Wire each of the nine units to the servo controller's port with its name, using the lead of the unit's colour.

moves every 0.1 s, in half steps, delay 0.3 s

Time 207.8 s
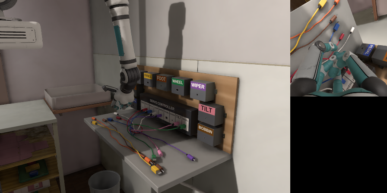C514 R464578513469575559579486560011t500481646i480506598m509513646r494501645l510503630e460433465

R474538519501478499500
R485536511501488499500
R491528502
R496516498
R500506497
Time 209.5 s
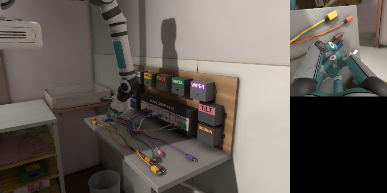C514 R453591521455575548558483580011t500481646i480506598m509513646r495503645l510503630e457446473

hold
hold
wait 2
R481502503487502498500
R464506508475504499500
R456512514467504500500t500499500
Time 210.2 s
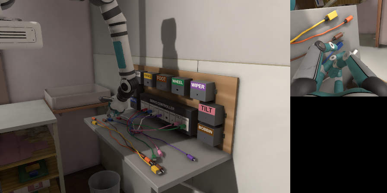C514 R453591521455575548558483580016t500482645i480506598m509513646r492511646l510503630e457446473

R460518512467504500500
R473520509477504499500
R487520504487502498500
R500514506
R508506512
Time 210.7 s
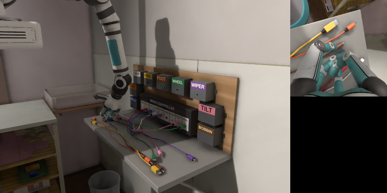C514 R444596524457585529561503579016t500481645i480506598m509513646r492511646l510503630e449445484

R513502515r495506503
R515500516r491511506
R515500516r489515507
R512500513t500501500r488515507
Rt500502499r488515507
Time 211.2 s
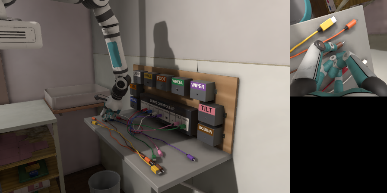C514 R446598527457586527561505579013t500481645i480506598m509513646r495507644l510503630e448448485

Rt500504497r487514507
R500504500t500506494
Rt500502498r487512506
hold
R501498499t500501499r486511506
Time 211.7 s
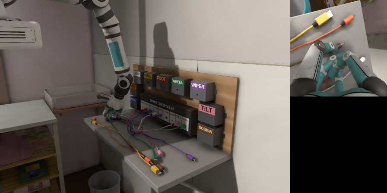C514 R447597529458586528561505579013t500485643i480506598m509513646r493510645l510503630e448448485

R502486496501500501500
R505478487507500505500r488509505
R510474475517498506500r494504503
R514476465522498507500t500500499r505496499
R516484464524498505500r509493497
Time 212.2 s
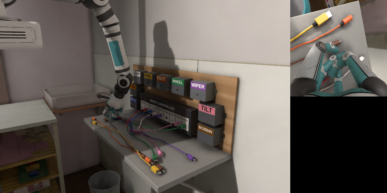C514 R447596529457586528561504579019t500486640i480506598m509513646r484517649l510503630e448447485

R514492468521500505500t500498502r509493496
R511498476515500505500t500493506
R506500483510500505500t500493506r503498498
R503500492504500502500t500495504
Rt500498502
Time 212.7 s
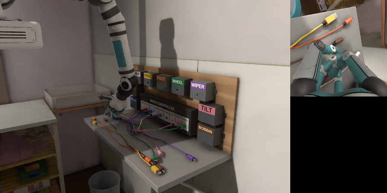C514 R451592521453577543560492579015t500486641i480506598m509513646r489513648l510503630e455446476

R499498499
Rt500501499
Rt500501499
Rt500500501
R496500501t500500501
R484504506500504500500t500499500
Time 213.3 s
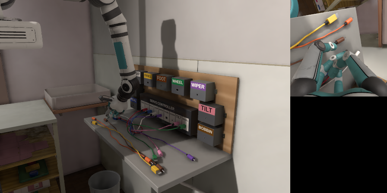C514 R452592520452575545560491579018t500480646i480506598m509513646r491512646l510503630e457447474

R475508512501508499500
R468514516501510499500
R470520514500510500500t500501500
R477524510500508500500t500500501
R487522506501506499500
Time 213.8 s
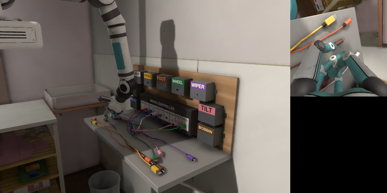C514 R448593523454575547563490577018t500480646i480506598m509513646r491512646l510503630e455448477

R494516503
R496512498
hold
Rr500500501
Rt500501498r500498500
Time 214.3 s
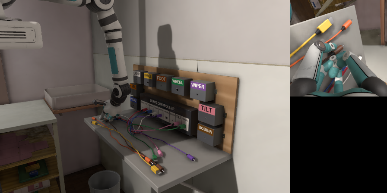C514 R444599525457575550567490573018t500479647i480506598m509513646r491512646l510503630e453452479

Rt500502498r500497500
Rr499497500
Rt500500501r497498501
Rt500504501r499498500
Rt500504501r502496499
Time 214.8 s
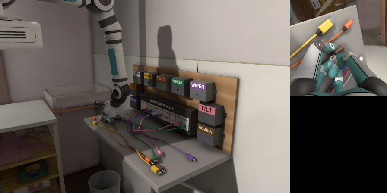C514 R444600525457575550567490573015t500481645i480506598m509513646r493510646l510503630e453453479

Rt500505500r505493495
Rt500508498
Rt500510496
Rt500509496r501494497
hold
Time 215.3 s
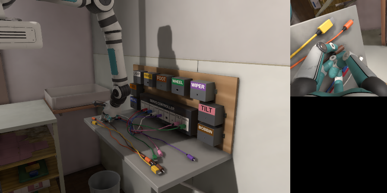C514 R444600525457575550567490573013t500483647i480506598m509513646r495509646l510503630e453453479

Rt500507497
hold
hold
R507478502500504500500
R515454505500510500500
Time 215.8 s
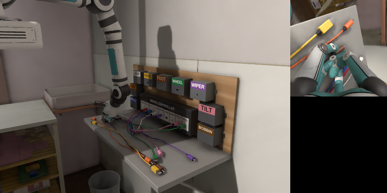C514 R444600525457575550567490573012t500485647i480506598m510513646r495510646l510503630e453453479

R527436503500520500500
R534426496500528497500
R542424486500534497500
R549428477499538499500
R555436466499538499500
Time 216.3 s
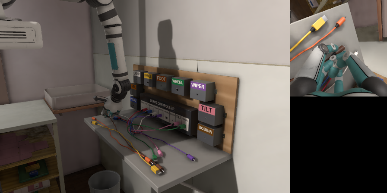C514 R448590526463576554575490566012t500485648i480506598m510513646r495510646l510503630e454441477

R560444459500538497500
R562454452500538497500
R561462445497538497500
R559470440497538497500
R561476439500538497500
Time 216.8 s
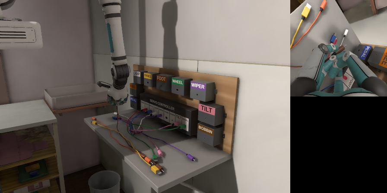C514 R462574520483577562591488539012t500485648i480506598m510513646r495510646l510503630e455426469

R562482435500538497500
R561486433497538497500
R561490433497538497500
R560494435499536496500
R564500436499538496500
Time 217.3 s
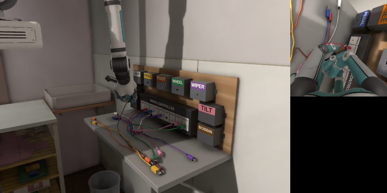C514 R479566504508577563599486505012t500485648i480506598m510513646r495510646l510503630e458418457

R566504439497538497500
R568512444499538499500
R567520449500538497500
R567532458499538496500
R564542469497536497500
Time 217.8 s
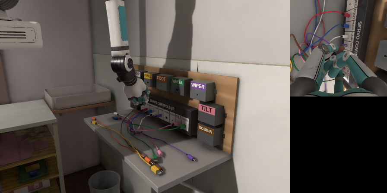C514 R499566485532578553593484467012t500485648i480506598m510513646r494510646l510503630e462417445

R553548484497534497500
R541548495497530497500
R530544503497524497500
R521536505500516497500
R513526505500510497500
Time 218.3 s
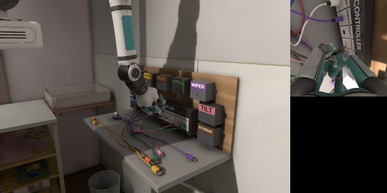C514 R516577476549578539577482439012t500485648i480506598m510513646r494510646l510503630e467429446

R507516505
R503508503500500500500
hold
hold
hold
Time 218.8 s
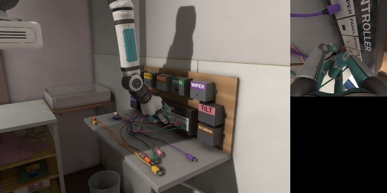C514 R521585477554577533570480431012t500485648i480506598m510513646r494510646l510503630e468437450

hold
hold
R499498501
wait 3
R503494503497496506500
R508490506495492510500
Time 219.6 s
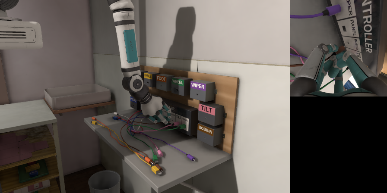C514 R521585478554577533570480431012t500485648i480506598m510513646r494510646l510503630e468437450

R511492503495494507500
R507500499
R506502500
R504502499
R501500499503496497500
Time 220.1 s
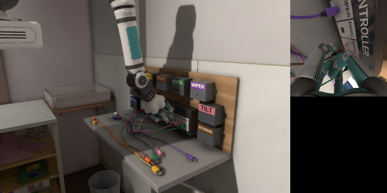C514 R523584479549581533573482435012t500485648i480506598m510513646r494510646l510503630e467435450

R501498499505494493500
R504498502501500499500
R505496506497506506500
hold
R503496503
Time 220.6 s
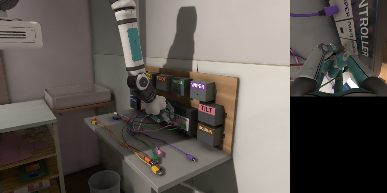C514 R524585479550579535574481436012t500485648i480506598m510513646r494510646l510503630e468437449

R503498500
hold
hold
R507498502
R510498505
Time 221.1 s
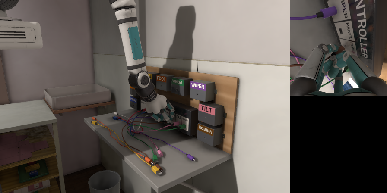C514 R524585479549581533573482434012t500485648i480506598m510513646r494510646l510503630e467436450

R512498508
R511498506
R510496505
hold
hold
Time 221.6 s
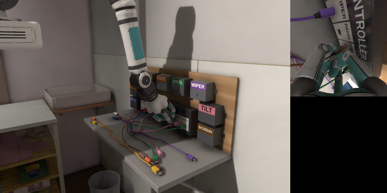C514 R526585480549581533573482434012t500485648i480506598m510513646r493509646l510503630e467436450

Rt500494500m502504500r498503500
Rt500493501r499504500
R507496502t500493501r500505500
Rt500493500m505505502r499504500
Rt500498499m507506503r497503500
